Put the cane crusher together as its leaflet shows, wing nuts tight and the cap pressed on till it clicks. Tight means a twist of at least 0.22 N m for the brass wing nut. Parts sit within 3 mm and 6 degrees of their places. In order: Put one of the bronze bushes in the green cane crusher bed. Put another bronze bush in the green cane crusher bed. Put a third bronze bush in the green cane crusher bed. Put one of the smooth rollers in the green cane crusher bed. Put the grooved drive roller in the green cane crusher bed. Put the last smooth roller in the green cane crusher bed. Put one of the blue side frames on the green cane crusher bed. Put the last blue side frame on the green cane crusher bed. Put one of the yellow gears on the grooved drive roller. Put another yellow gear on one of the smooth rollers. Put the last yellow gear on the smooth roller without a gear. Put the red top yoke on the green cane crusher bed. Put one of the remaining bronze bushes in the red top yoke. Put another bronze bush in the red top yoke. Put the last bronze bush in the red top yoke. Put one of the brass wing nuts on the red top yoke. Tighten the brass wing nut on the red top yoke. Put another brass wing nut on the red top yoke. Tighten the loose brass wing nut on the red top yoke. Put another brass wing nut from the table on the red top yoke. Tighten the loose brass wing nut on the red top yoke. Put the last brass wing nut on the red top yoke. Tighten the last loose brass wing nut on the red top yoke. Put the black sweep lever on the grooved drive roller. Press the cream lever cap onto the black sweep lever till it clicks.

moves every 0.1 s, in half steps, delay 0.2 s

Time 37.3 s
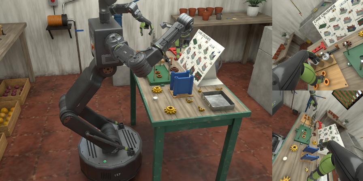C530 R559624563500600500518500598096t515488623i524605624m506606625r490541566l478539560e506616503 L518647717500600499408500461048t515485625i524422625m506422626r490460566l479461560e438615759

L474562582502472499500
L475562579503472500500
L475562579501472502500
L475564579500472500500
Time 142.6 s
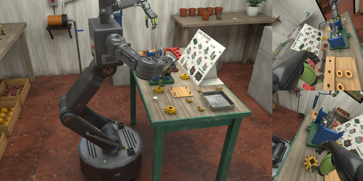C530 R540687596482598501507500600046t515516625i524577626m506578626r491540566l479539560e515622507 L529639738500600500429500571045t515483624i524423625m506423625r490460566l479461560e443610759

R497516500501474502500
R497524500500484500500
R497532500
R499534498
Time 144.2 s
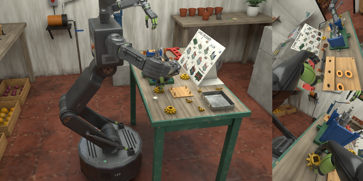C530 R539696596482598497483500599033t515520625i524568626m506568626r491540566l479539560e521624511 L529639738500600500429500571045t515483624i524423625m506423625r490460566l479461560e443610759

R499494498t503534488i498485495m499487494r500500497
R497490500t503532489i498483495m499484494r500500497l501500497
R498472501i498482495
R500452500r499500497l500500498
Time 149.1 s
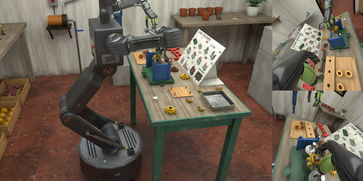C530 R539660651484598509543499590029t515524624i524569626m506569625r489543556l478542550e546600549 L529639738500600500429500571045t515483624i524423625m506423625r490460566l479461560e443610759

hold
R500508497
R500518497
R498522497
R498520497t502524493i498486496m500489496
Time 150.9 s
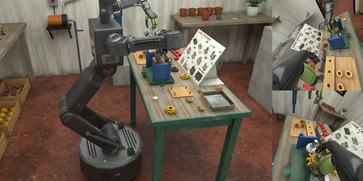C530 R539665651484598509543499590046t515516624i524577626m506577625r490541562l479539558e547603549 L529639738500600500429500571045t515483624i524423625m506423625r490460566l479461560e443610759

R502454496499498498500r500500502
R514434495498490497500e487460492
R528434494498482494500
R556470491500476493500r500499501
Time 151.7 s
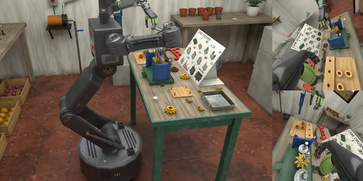C530 R554656648490599504526498597046t515516624i524577626m506577625r490540566l478539559e547604547 L529639738500600500429500571045t515483624i524423625m506423625r490460566l479461560e443610759

R593540480497474490500
R585546483499472488500e514540529
R576556485500472490500
R558568487500482493500
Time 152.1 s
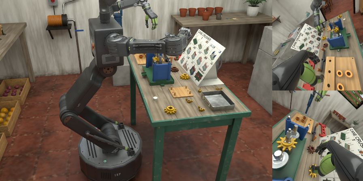C530 R576665645495600501507499600046t515516624i524577626m506577625r490540566l478539559e550614551 L529639738500600500429500571045t515483624i524423625m506423625r490460566l479461560e443610759

R536574491
R516564495
R505548496
R498524497
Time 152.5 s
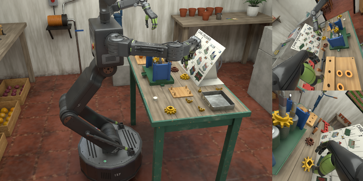C530 R587680643499600500496500600046t515516624i524577626m506577625r490540566l478539559e551624556 L529639738500600500429500571045t515483624i524423625m506423625r490460566l479461560e443610759

R498506497
hold
hold
R503512500e503502510
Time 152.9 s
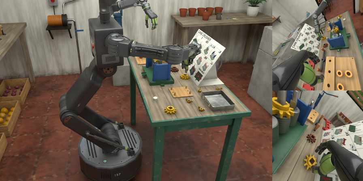C530 R588685643500600500496500600046t515516624i524577626m506577625r490540566l478539559e551626556 L529639738500600500429500571045t515483624i524423625m506423625r490460566l479461560e443610759

R506526501e502510513
R503534500500502500500e502518513
R502536499e499516506
R500532497e500516507
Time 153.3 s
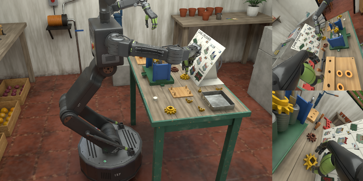C530 R589690643499600500497500600046t515516624i524577626m506577625r490540566l478539559e551628558 L529639738500600500429500571045t515483624i524423625m506423625r490460566l479461560e443610759

R498524497
R499512498
hold
hold
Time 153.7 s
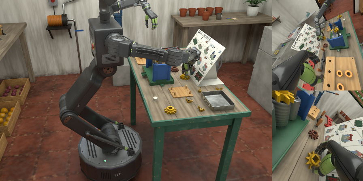C530 R589696643499600500497500600046t515516624i524577626m506577625r490540566l478539559e551630559 L529639738500600500429500571045t515483624i524423625m506423625r490460566l479461560e443610759

Rt500505500i499494500m500495500
hold
Rt500505500i500494500m500495500
Rt500504500i500494500m500495500
Rt500504500i500494500m500495500
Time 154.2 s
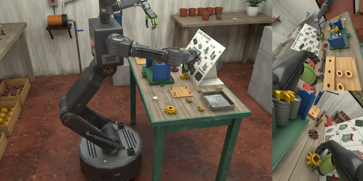C530 R589696643500600500497500600038t515520624i523572626m506573625r490540566l478539559e551630559 L529639738500600500429500571045t515483624i524423625m506423625r490460566l479461560e443610759

Rt500499500i500496500m500495500
Rt500502499i500497499m500499499
Rt501514497i499492498m500495498r500501499l501501499
R498496497t503527493i498488496m500491496r500500497l501501498
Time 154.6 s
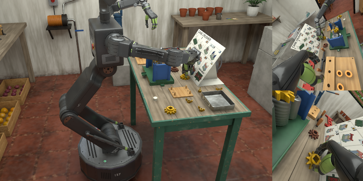C530 R589696643500600500497500600034t515520625i524569626m506569626r490540566l478539559e551630559 L529639738500600500429500571045t515483624i524423625m506423625r490460566l479461560e443610759

R499494498t504534489i498484495m500487495l501501497
R499488498t504532490i498483495r500500497
R499470498i498482495m500486495r500500497l501500498
R499452498r500500497l500500498
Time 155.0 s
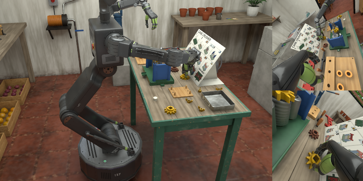C530 R589695643499600500497500600030t515523624i524569626m506568625r490540563l479540556e551630558 L529639738500600500429500571045t515483624i524423625m506423625r490460566l479461560e443610759

R499442498r500500497l500500498
R499446498
R500468497t504531489r500501497l500501498
R499488498
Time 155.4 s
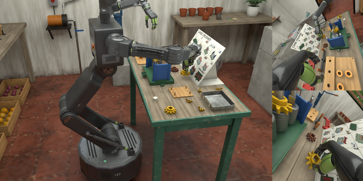C530 R589685643500600500497500600030t515523624i525568626m506568625r490540560l479540554e551625557 L529639738500600500429500571045t515483624i524423625m506423625r490460566l479461560e443610759

hold
R499496498i497482494r500501498l500501498
R498492497
R498474497
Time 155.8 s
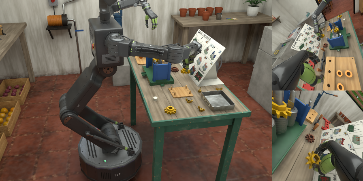C530 R589684643500600500497500600030t515523624i525568626m506568625r490541558l478541552e551625557 L529639738500600500429500571045t515483624i524423625m506423625r490460566l479461560e443610759

R499450498500502500500r500501499
R496424501500510500500e500454493 Le503502500
R488406504500520500500e495438486
R465408514499528498500e491432484
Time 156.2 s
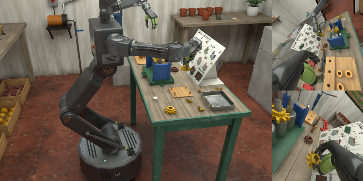C530 R589674643499600500500500600030t515523624i525568626m506568625r490542556l478541551e551620556 L529639738500600500429500571045t515483624i524423625m506423625r490460566l479461560e443611759

R441424522499534498500
R421440532500536500500
R410456537500536500500
R406466538500534500500
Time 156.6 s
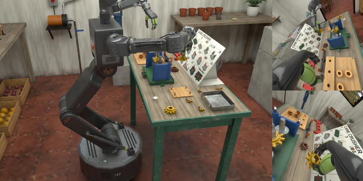C530 R577658648500600500524500597030t515523624i525568626m506568625r490542556l478541551e549605553 L529639738500600500429500571045t515483624i524423625m506423625r490460566l479461560e443611759

R404464539500534500500
R404462539500534500500e488430547
R406462541500534500500e486432561
R407464540500534500500e483438568
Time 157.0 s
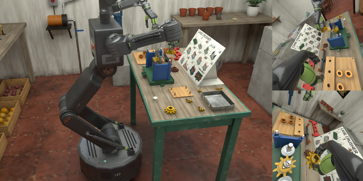C530 R556651657500600500547500589030t515523624i525568626m506568625r490542556l478541551e546590559 L529639738500600500429500571045t515483624i524423625m506423625r490460566l479461560e443611759

R412472536500532500500e482448569
R441494524501522502500e486470555
R470514510501510502500
R490516500
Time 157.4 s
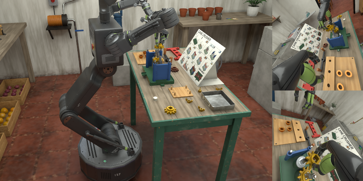C530 R538647665500600500564500577030t515523624i525568626m506568625r490542556l478541551e542580573 L529639738500600500429500571045t515483624i524423625m506423625r490460566l479461560e443611759

hold
hold
hold
R494498499503502500500t505531489i497481494r499501500
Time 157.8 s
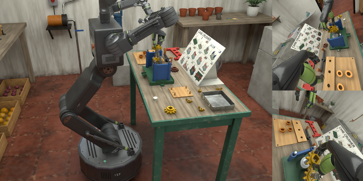C530 R537649665499600500565500576030t515523624i525568626m506568625r490542556l478541551e543580574 L529639738500600500429500571045t515483624i524423625m506423625r490460566l479461560e443611759

R493502498
R495514496
R498526497
R499532498
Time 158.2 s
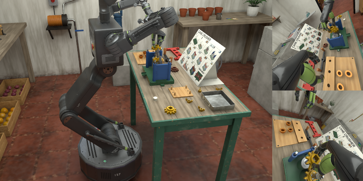C530 R536651665499600501566500575030t516523624i525568626m506568625r489543556l478541551e543581575 L529639738500600500429500571045t515483624i524423625m506423625r490460566l479461560e443611759

R499532498502500499500
R498530497
R498524497
R498514497
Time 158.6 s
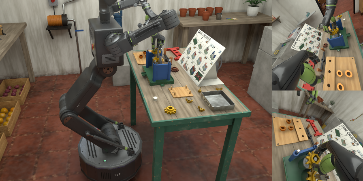C530 R536658665499600502566499575030t516523624i525568626m506568625r489543556l478541551e545585577 L529639738500600500429500571045t515483624i524423625m506423625r490460566l479461560e443611759

hold
hold
hold
R499506498
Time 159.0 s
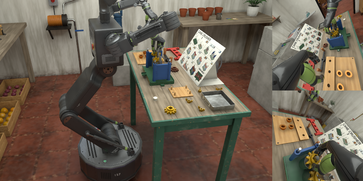C530 R536661665500600502566499575030t516523624i525568626m506568625r489543556l478541551e546587577 L529639738500600500429500571045t515483624i524423625m506423625r490460566l479461560e443611759

R500518497
R499522496e504510509
R498520497t503524493i497486496m499490497e505508506
R498510497t501508499i499495499m500497499e504506505
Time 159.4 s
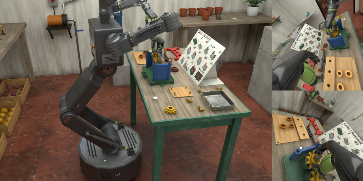C530 R537664665499600502566499575030t516523624i525568626m506568625r489543556l478541551e547588578 L529639738500600500429500571045t515483624i524423625m506423625r490460566l479461560e443611759

R498502497t500499500i500501500m500501500e501502502
Rt500497500i501503500m501503500
Rt500496500i500505500m500505500
Rt500492500i499510500m500510500r500498503l500499504
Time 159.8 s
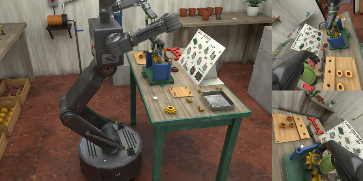C530 R536666665499600502566499575034t516521624i525570626m506569625r489543556l478541551e547589579 L529639738500600500429500571045t515483624i524423625m506423625r490460566l479461560e443611759

Rt500495500i499507500r501497504l500499503
Ri499504499m500504500r500498506l501498506
Rt499501500i500499499l501500503
Rr500500503l500500503
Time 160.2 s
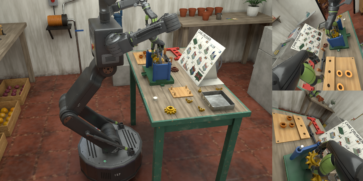C530 R536666665499600502566499575048t516515624i524578626m506579625r490540560l478540554e547589579 L529639738500600500429500571045t515483624i524423625m506423625r490460566l479461560e443611759

Rr500500502l500500502
Rr500500502
Rr500500502
Rr500500502l501500501
hold
R499494498
R499476498l500499501
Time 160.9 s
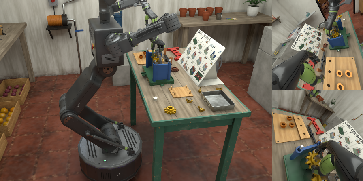C530 R536666665499600502566499575046t515516625i524577625m506578625r490540565l479540559e547589579 L529639738500600500429500571045t515483624i524423625m506423625r490460566l479461560e443611759

R500452497
R500422497
R501402492e473448470
R508402471e473454448
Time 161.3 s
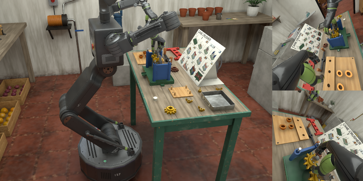C530 R537656665500600502566499575046t515516625i524577625m506578625r490540566l478539560e545584576 L529639738500600500429500571045t515483624i524423625m506423625r490460566l479461560e443611759

R518416447500498503500e478474424
R527458420500496503500e486504405
R532496403500494500500e489528393
R535520396500494500500e487542390
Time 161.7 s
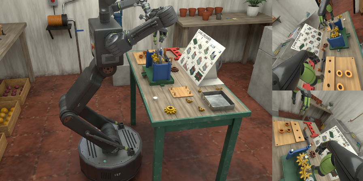C530 R540640655499600502565499576046t515516625i524577625m506578625r490540566l478539560e540579560 L529639738500600500429500571045t515483624i524423625m506423625r490460566l479461560e443611759

R534530399498494501500e482550393
R534530402498494501500e474554399
R533530400498494501500e464556402
R529532398500494500500e452558403
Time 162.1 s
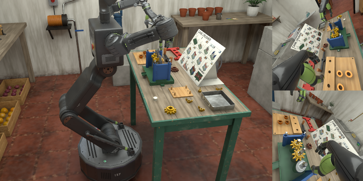C530 R549645633499600502561499579046t515516625i524577625m506578625r490540566l478539560e536589536 L529639738500600500429500571045t515483624i524423625m506423625r490460566l479461560e443611759

R526532398500494500500
R522530396500494500500
R515532394498494501500
R506532395497494500500
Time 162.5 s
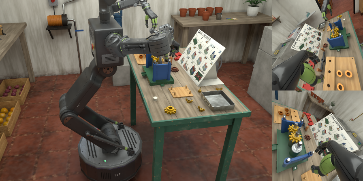C530 R555652611499600502558499581046t515516625i524577625m506578625r490540566l478539560e524603516 L529639738500600500429500571045t515483624i524423625m506423625r490460566l479461560e443611759

R502530396499494498500
R495530396500492500500
R489530396498492501500
R485530396498494501500
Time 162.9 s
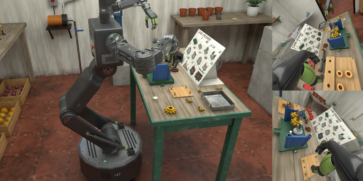C530 R557660588500600502554499584046t515516625i524577625m506578625r490540566l478539560e506617502 L529639738500600500429500571045t515483624i524423625m506423625r490460566l479461560e443611759

R480530397500494500500e407560480
R480530397500494500500e410560487
R481528399499494498500e422548496
R480530397497494500500e428540501
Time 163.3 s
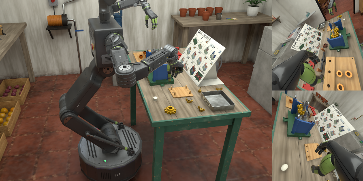C530 R553667565500600502551499586046t515516625i524577625m506578625r490540566l478539560e485630497 L529639738500600500429500571045t515483624i524423625m506423625r490460566l479461560e443611759

R481532399498494501500e438536504
R484544412500494500500e452524506
R487556430e462518506
R493554460498498501500e481510504
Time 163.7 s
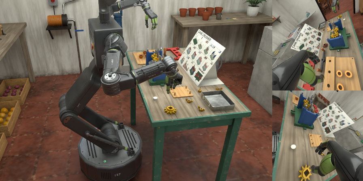C530 R550675544500600501547499588046t515516625i524577625m506578625r490540566l478539560e471638498 L529639738500600500429500571045t515483624i524423625m506423625r490460566l479461560e443611759

R496546485e494506502
R499526498
hold
hold
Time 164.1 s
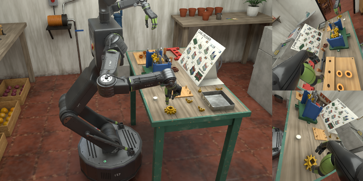C530 R549685538500600501547500588046t515516625i524577625m506578625r490540566l478539560e468640498 L529639738500600500429500571045t515483624i524423625m506423625r490460566l479461560e443611759

hold
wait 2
R501500502
R502498503
R501498502
